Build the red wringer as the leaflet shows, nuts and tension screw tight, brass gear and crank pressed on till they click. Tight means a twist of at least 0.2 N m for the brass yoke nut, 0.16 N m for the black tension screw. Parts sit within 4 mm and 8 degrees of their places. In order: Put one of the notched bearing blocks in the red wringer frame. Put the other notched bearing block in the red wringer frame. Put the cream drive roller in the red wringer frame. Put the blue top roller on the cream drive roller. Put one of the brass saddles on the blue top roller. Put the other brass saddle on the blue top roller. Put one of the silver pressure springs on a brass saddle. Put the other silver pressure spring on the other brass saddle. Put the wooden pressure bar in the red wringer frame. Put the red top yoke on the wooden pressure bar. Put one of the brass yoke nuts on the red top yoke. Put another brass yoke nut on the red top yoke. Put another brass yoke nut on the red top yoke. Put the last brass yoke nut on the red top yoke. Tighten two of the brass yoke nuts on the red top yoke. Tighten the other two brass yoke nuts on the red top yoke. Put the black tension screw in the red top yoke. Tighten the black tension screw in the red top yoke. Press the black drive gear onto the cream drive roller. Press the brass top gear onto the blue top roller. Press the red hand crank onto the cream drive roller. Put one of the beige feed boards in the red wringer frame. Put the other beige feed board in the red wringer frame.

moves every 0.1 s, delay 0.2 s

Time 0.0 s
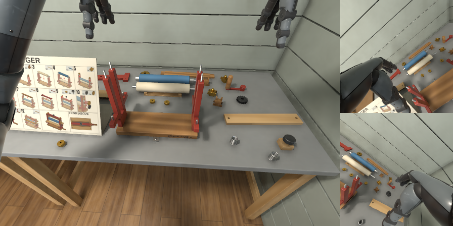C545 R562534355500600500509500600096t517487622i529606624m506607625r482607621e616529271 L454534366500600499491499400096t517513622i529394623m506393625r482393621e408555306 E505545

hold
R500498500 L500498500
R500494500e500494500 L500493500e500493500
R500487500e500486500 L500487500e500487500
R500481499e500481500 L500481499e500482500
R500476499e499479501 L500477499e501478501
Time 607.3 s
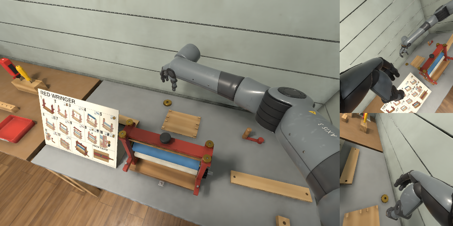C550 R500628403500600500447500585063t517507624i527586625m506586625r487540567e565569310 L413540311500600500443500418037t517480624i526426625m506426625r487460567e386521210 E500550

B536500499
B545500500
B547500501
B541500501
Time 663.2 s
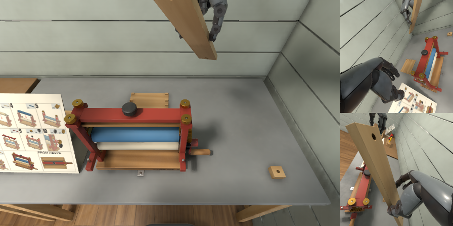C551 R515538341503600497410504543032t516514624i526579625m506545563r486543556e605525290 L413541312500600500443500418037t517480624i526426625m506426625r487460567e386521210 E500550

R497494503502494502500
hold
R500499500
R500499500
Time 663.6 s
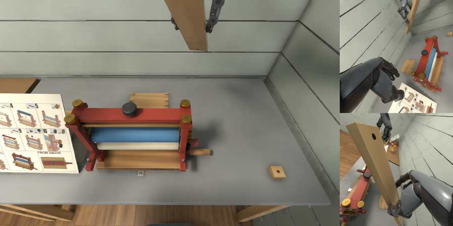C551 R513536343500600500406500534032t516513624i526579625m506545563r486543556e604526291 L413541312500600500443500418037t517480624i526426625m506426625r487460567e386521210 E500550

hold
R500500500
R498503502501498501500
R496507505502495502500
R494512509502492503500
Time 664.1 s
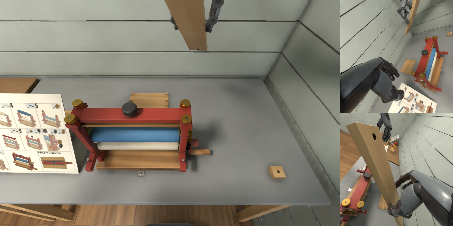C551 R513536343499600500406499534032t516513624i526579625m506545563r486543556e604526291 L413541312500600500443500418037t517480624i526426625m506426625r487460567e386521210 E500550

R491515513503490504500
R489520516504488505500
R488522518505486506500
R487524519505484507500e490518512
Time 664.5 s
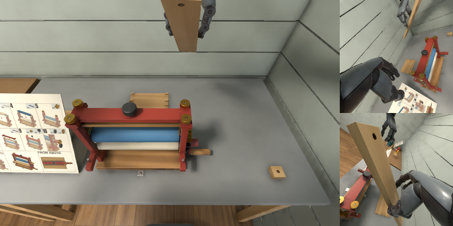C551 R509543349493600505402492518032t516513624i526579625m506545563r486543556e602532295 L413541312500600500443500418037t517480624i526426625m506426625r487460567e386521210 E500550

R486525519505484507500
R486525519505485507500
R487525518505484507500
R487525516505484507500
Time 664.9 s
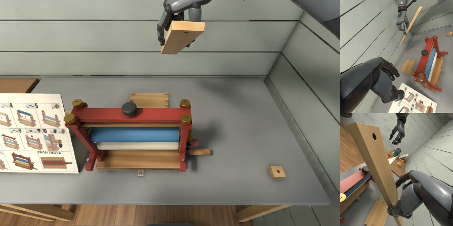C551 R502554358481598509402481493032t516513624i526579625m506545563r486543556e596540301 L413540312500600500443500418037t517480624i526426625m506426625r487460567e386521210 E500550

R487525514505485506500
R487525511505485506500
R487524507505484507500
R488524504505484507500
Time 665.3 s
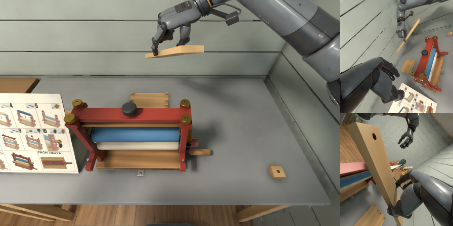C551 R497564364470595509408474471032t516513624i526579625m506545563r486543556e590548305 L413540312500600500443500418037t517480624i526426625m506426625r487460567e386521210 E500550

R488525502506485506500e482515506
R488525499506485506500e483513505
R488525496505484506500e482513504
R488525493504484506500e482514503
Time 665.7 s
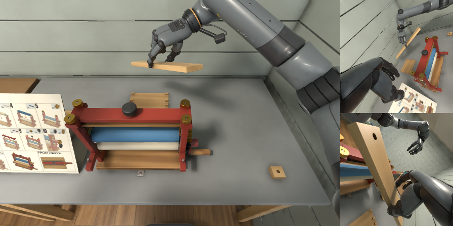C551 R490575365458590508421468448032t516513624i526579625m506545563r486543556e581556308 L413541312500600500443500418037t517480624i526426625m506426625r487460567e386521210 E500550

R488524491505484507500e484513502
R489525487505484507500
R489525484505485506500
R489525482505485506500
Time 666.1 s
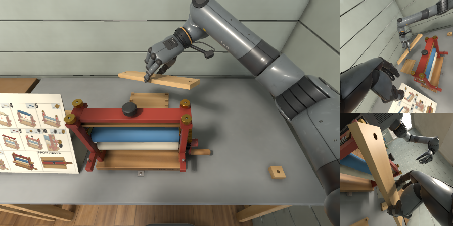C551 R484588361446584502443465426032t516513624i526579625m506545563r486543556e572564310 L413541312500600500443500418037t517480624i526426625m506426625r487460567e386521210 E500550

R490525480505484506500
R490524479505484506500t504528494i498472492
R489525479504484506500
R489524479504484506500
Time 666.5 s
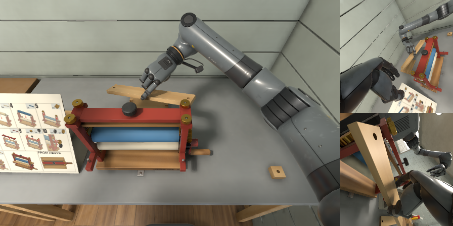C551 R480598354439579496463467413032t516513624i526579625m506545563r486543556e568569309 L413541312500600500443500418037t517480624i526426625m506426625r487460567e386521210 E500550

R490523480504485506500
R491520483504487505500e489506498
R492517486504490504500e491504499
R495512489503492503500
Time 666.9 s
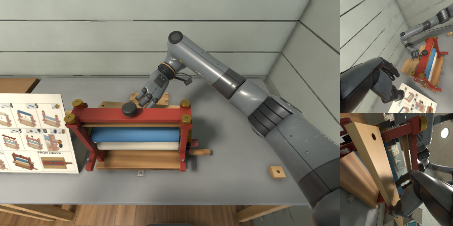C551 R475609344434573485490471405032t515513623i526578625m506545563r486543556e561576308 L413541312500600500443500418037t517480624i526426625m506426625r487460567e386521210 E500550

R497508493501495502500
R498503496500498501500
hold
hold
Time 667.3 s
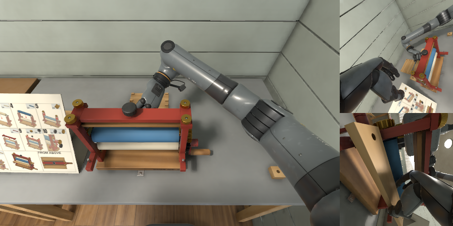C551 R473613340432571481498473404032t515513623i526578625m506545563r486543556e559577308 L413541312500600500443500418037t517480624i526426625m506426625r487460567e386521210 E500550

hold
hold
R501502499501499500500
R502504497
R502505496
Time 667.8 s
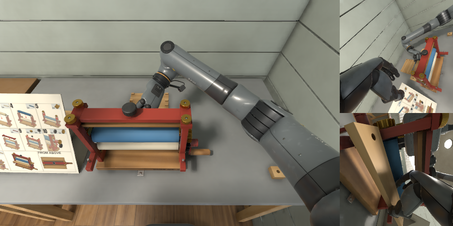C551 R473613340433571481499473404032t515513623i526578625m506545563r486543556e559577307 L413541312500600500443500418037t517480624i526426625m506426625r487460567e386521210 E500550

R502504496
R501502497501500501500
hold
R500500500500500500500
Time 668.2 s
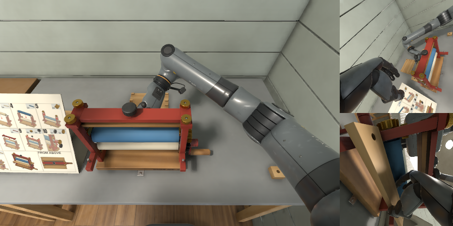C551 R473615338432571481500474403032t515513623i526578625m506545563r486543556e560579307 L413541312500600500443500418037t517480624i526426625m506426625r487460567e386521210 E500550

hold
hold
R500501500499501500500
R500503500
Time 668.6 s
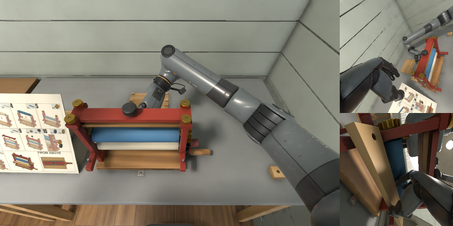C551 R473616338432571481500474403032t515513623i526578625m506545563r486543556e560579306 L413541312500600500443500418037t517480624i526426625m506426625r487460567e386521210 E500550

R500503500
R500503500
R500503500
R500503500
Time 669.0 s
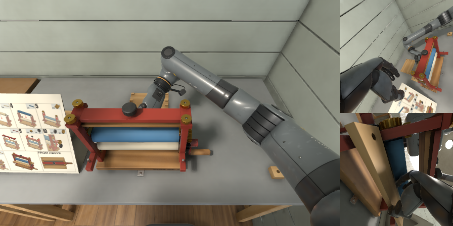C551 R473617338432571481499473404032t515513623i526578625m506545563r486543556e560580306 L413541312500600500443500418037t517480624i526426625m506426625r487460567e386521210 E500550

R501502500
hold
hold
R501497500
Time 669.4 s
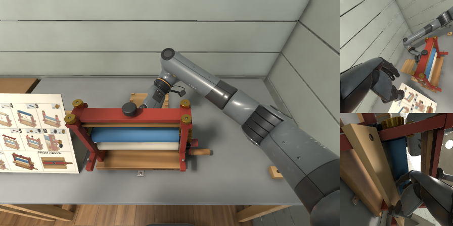C551 R473618338432571481499473404032t515513623i526578625m506545563r486543556e560580306 L413541312500600500443500418037t517480624i526426625m506426625r487460567e386521210 E500550

R501495500501499500500
hold
hold
hold
hold
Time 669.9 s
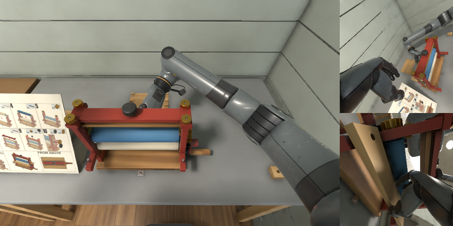C551 R473617338432571481499474403032t515513623i526578625m506545563r486543556e560580306 L413541312500600500443500418037t517480624i526426625m506426625r487460567e386521210 E500550

R499499499
R499500499500500499500
R500501500
R500501500500500499500
hold
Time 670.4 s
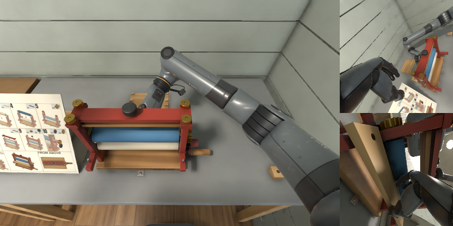C551 R473617338433572481499474403032t515513623i526578625m506545563r486543556e560580306 L413541312500600500443500418037t517480624i526426625m506426625r487460567e386521210 E500550

hold
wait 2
R500497500499500499500
R500496500499500498500
hold
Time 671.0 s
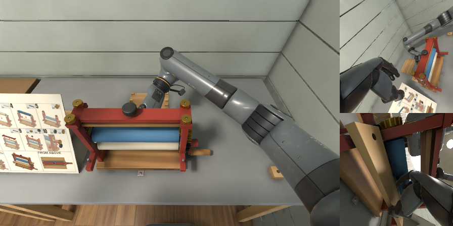C551 R473618338433572481499474403032t515513623i526578625m506545563r486543556e559580306 L413541312500600500443500418037t517480624i526426625m506426625r487460567e386521210 E500550

hold
R501500499500500499500
R501501499
R500502500500500501500
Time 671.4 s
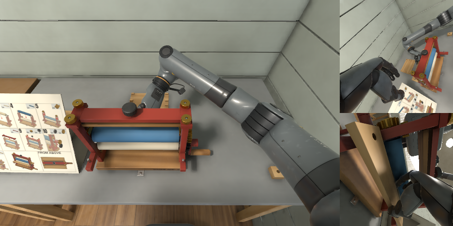C551 R473617338435573481498473404032t515513623i526578625m506545563r486543556e559579307 L413541312500600500443500418037t517480624i526426625m506426625r487460567e386521210 E500550

R500502500
R501501500500500501500
hold
hold
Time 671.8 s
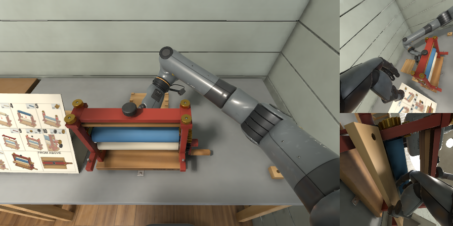C551 R473618338434573481499473404032t515513623i526578625m506545563r486543556e559579306 L413541312500600500443500418037t517480624i526426625m506426625r487460567e386521210 E500550

R500499499
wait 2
R499497500501501499500t506529495
R499496500
R500496499501500499500
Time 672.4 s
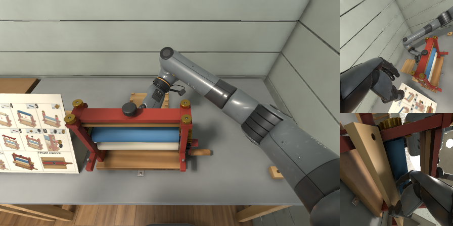C551 R473618338434573481499473404032t515513623i526578625m506545563r486543556e559580306 L413541312500600500443500418037t517480624i526426625m506426625r487460567e386521210 E500550

hold
R500499500
R500500500
hold
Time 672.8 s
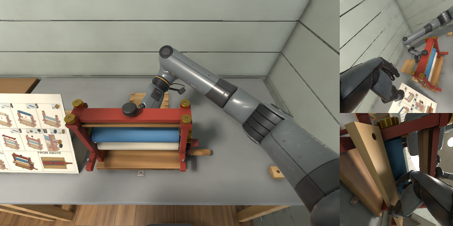C551 R473617338435574482498474403033t516512624i526578624m506545563r486543556e560579307 L413541312500600500443500418037t517480624i526426625m506426625r487460567e386521210 E500550

hold
R500501500500500502500
R501502500501500503500
R501503500501501503500
R501503500
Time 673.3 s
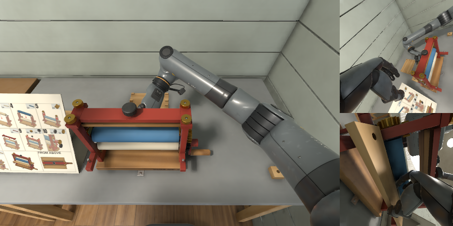C551 R473617338433572482499475403033t516512624i526578624m506545563r486543556e560580306 L413541312500600500443500418037t517480624i526426625m506426625r487460567e386521210 E500550

R501502499500500501500
hold
R500500500
hold
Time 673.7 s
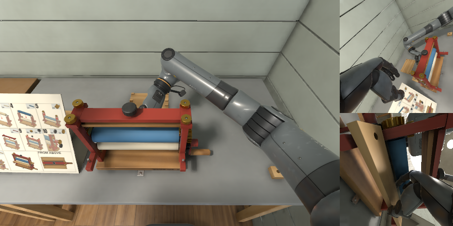C551 R473618338432571482499474403033t516512624i526578624m506545563r486543556e560581306 L413541312500600500443500418037t517480624i526426625m506426625r487460567e386521210 E500550

hold
R500500499503500501500
R500501499504500501500e507499500
R500502499504501501500
R500503499504501502500
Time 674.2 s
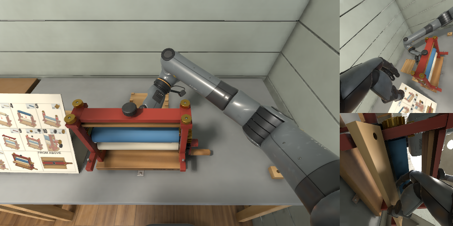C551 R473618338431571483499477403033t516512624i526578624m506545563r486543556e561580306 L413541312500600500443500418037t517480624i526426625m506426625r487460567e386521210 E500550

R500504498505500501500
R500506498506500501500
R500507497506501501500
R500508497506501500500t502520497i498480496
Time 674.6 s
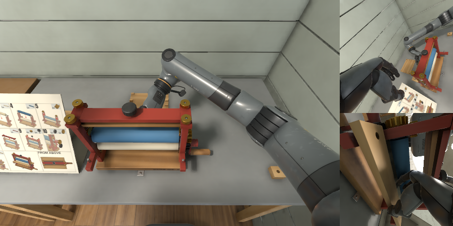C551 R473618338431571486500481402032t516513624i526579625m506545563r486543556e563580306 L413541312500600500443500418037t517480624i526426625m506426625r487460567e386521210 E500550

R500508498t501505499i500493499
R500508499t500499500i500499500
Rt501498500i500501500
Rt501498500i500501500
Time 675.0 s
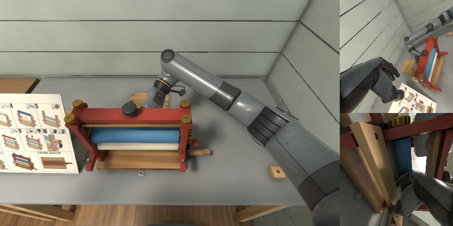C551 R473620338431572488500484401032t516513624i527580625m506545563r486543556e563581305 L413541312500600500443500418037t517480624i526426625m506426625r487460567e386521210 E500550

Rt501498500i500502500
Rt500494500i500504500m500499502r500499502
Rt500496500i500505500m500499507r500499505
Rt500498500m500499508r500499505
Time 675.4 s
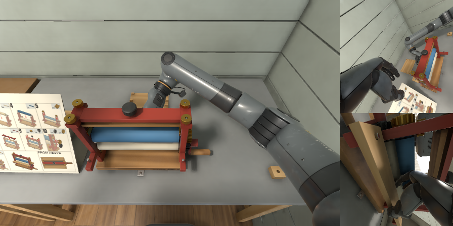C551 R473620338430571490500486401036t516511624i527582625m506545563r486543556e564581305 L413541312500600500443500418037t517480624i526426625m506426625r487460567e386521210 E500550

R500498499i500504500m500500508r500499505
R500493499t500501500i500503499m500500506r500499505
R500487501i500503499r500499504
R500482505r500499504
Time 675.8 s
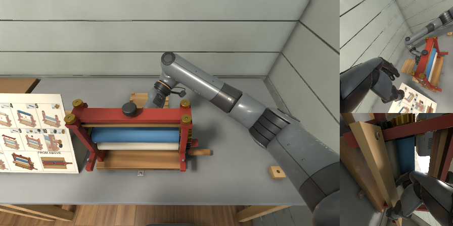C551 R473620338430571491499487401041t516507624i527585625m506544572r487542562e565581305 L413541312500600500443500418037t517480624i526426625m506426625r487460567e386521210 E500550

R500480509i500505499m500500501
R501481516i500501500
R500478522i500497501
R500472525
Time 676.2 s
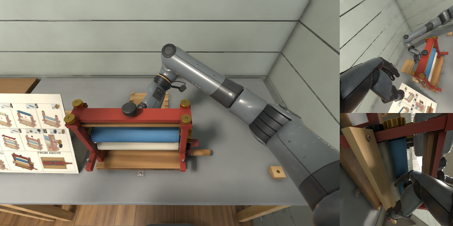C550 R473614341430571491499487401041t516508624i527587624m506544574r487540566e563579307 L413541312500600500443500418037t517480624i526426625m506426625r487460567e386521210 E500550

R503467524500501500500t500495500i500503500e488474509
R512462515500504500500t500494500e508480506
R522459505501508500500e530490502
R529460495501510500500i500502500
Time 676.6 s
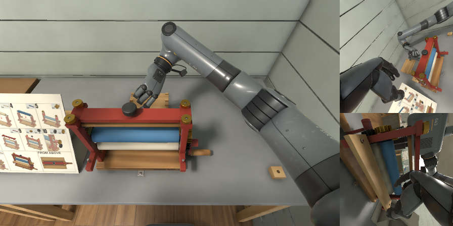C551 R474602351430571491499486401041t516507624i527585625m506544575r487540567e557569310 L413541312500600500443500418037t517480624i526426625m506426625r487460567e386521210 E500550

R534462488501510499500
R534464485500511499500
R532464485500511500500
R532465485500510500500e541491484
